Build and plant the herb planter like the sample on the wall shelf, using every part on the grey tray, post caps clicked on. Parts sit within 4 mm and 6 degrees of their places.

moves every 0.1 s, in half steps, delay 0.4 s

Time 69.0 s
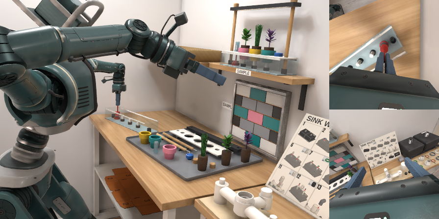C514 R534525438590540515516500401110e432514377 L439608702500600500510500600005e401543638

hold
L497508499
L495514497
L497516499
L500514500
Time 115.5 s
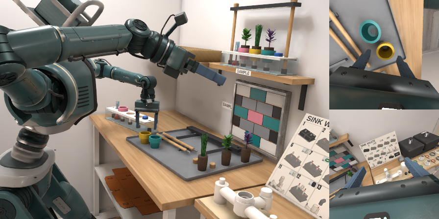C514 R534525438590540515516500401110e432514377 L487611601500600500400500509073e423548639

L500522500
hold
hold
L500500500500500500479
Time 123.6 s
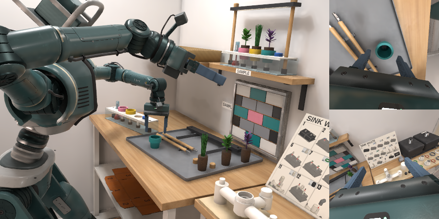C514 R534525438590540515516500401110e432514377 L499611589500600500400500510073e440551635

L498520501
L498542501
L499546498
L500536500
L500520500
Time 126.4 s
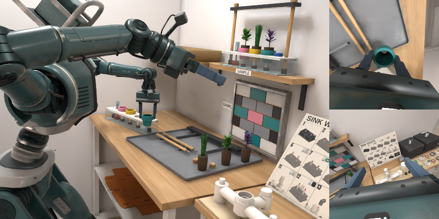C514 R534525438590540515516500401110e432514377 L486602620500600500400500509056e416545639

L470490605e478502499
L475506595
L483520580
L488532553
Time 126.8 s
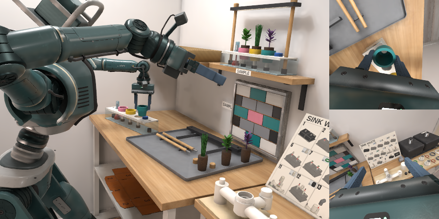C514 R534525438590540515516500401110e432514377 L478596645500600499400500509056e403542638

L494532527
L499522509502502499500
hold
hold
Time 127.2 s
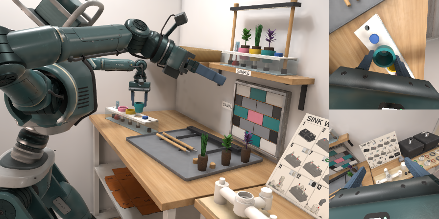C514 R534525438590540515516500401110e432514377 L473598661500600499400500509056e402543638

hold
hold
L504506499
L504512499
L504516499
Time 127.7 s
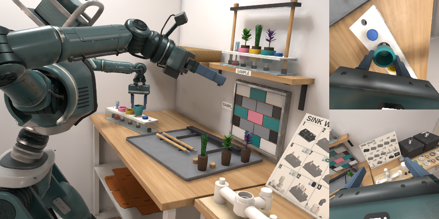C514 R534525438590540515516500401110e432514377 L473602663500600500400500510056e402542638

L502516499
L499520498
L498524501
L500528500
L500526500
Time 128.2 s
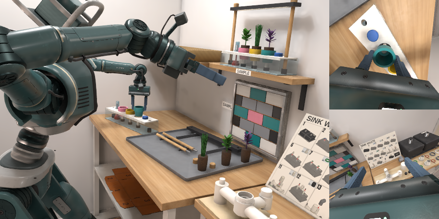C514 R534525438590540515516500401110e432514377 L473604663500600500400500510056e403543638

L500518500
L500510500
L500506500
hold
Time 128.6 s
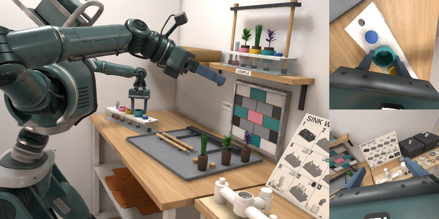C514 R534525438590540515516500401110e432514377 L473609663500600500400500510056e403543638

hold
L500500500500500500510
hold
hold
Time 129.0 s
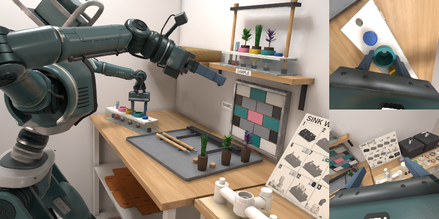C514 R534525438590540515516500401110e432514377 L473612663500600500400500510056e404543638

hold
hold
hold
L500480500
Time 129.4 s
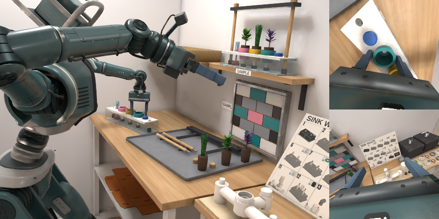C514 R534525438590540515516500401110e432514377 L473612663500600500400500510066e404543638

L503462497500498500492
L521454476495496497500
L543460452488494496500
L563472430481492494500
L572484419476490491500
L575492416473488490500
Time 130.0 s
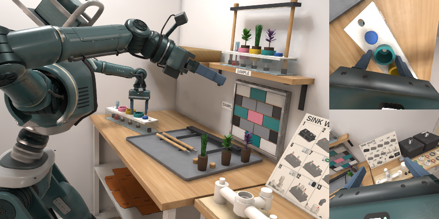C514 R534525438590540515516500401110e432514377 L474608662500600500400500509066e403543638

L577496415473488490500
L576502413472488492500
L574504414472488492500
L575504416472488492500e552510497
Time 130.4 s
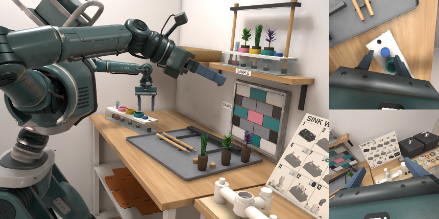C514 R534525438590540515516500401110e432514377 L486602649506599488400506503058e410544639

L575504416472488492500e553506495
L575506416473488494500
L575506416473488494500
L575508416473488494500
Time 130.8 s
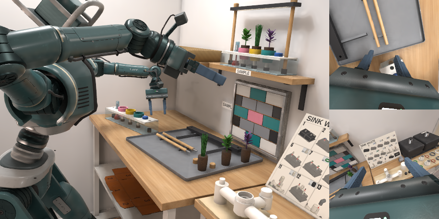C514 R534525438590540515516500401110e432514377 L502602631514594470401512492058e420547639

L573508416471488495500
L574506418471490495500
L574506418471490495500
L576508418472490497500
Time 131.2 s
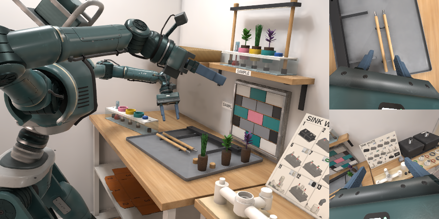C514 R534525438590540515516500401110e432514377 L521603611522584451403514479058e436550636

L576508418472492497500
L574508418472492497500
L574508418472492497500
L572508419472492497500
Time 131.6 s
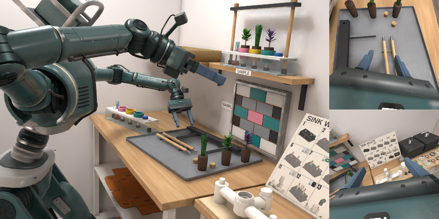C514 R534525438590540515516500401110e432514377 L537604593529571436405511469058e449556630

L571508421474492498500
L562510428477494499500
L550510437480496498500
L535512452
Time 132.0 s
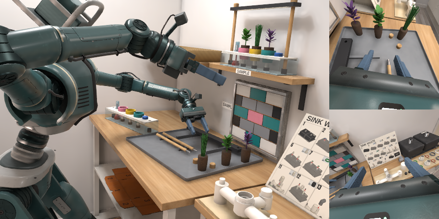C514 R534525438590540515516500401110e432514377 L553606575534556424407506463058e462565620

L523510467497498499500
L511506484
hold
hold
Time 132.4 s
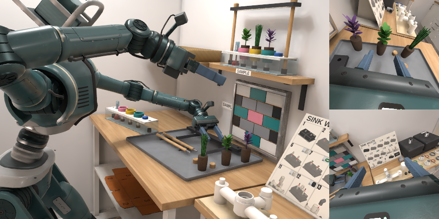C514 R534525438590540515516500401110e432514377 L566608561537542417409500459058e472570607

L500500500
hold
hold
L508506487
L518512471
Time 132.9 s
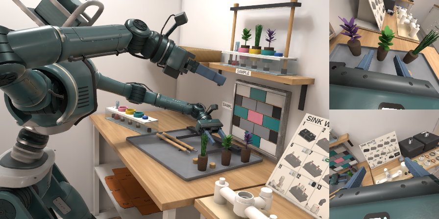C514 R534525438590540515516500401110e432514377 L568609558538542418409500458058e474571605

L522518459
L521520457
L518518465
L513512475
L506506487
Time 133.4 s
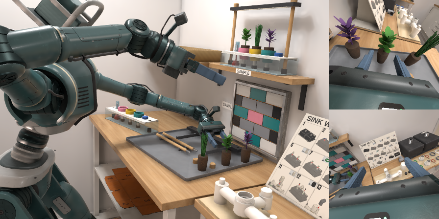C514 R534525438590540515516500401110e432514377 L570611554538542418409500458058e476571602

hold
hold
L500500500500500500497
hold
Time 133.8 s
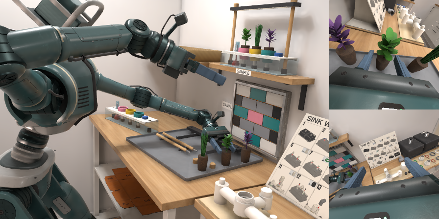C514 R534525438590540515516500401110e432514377 L574614547538542418409500459058e480573593

L500500500500500500497
hold
L500500500500500500497
hold
L500500500500500500497
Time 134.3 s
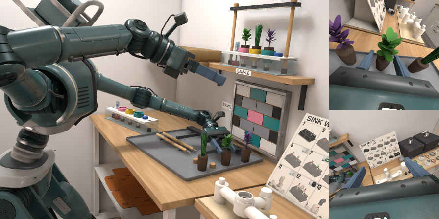C514 R534525438590540515516500401110e432514377 L574615547538542418409500458055e480573593

hold
L500500500500500500497
hold
L500500500500500500497
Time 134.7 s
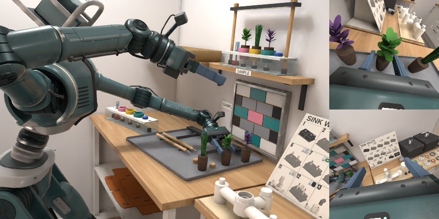C514 R534525438590540515516500401110e432514377 L574614547538542418409501458049e480573593

hold
L500500500500500500497
hold
L500500500500500500497
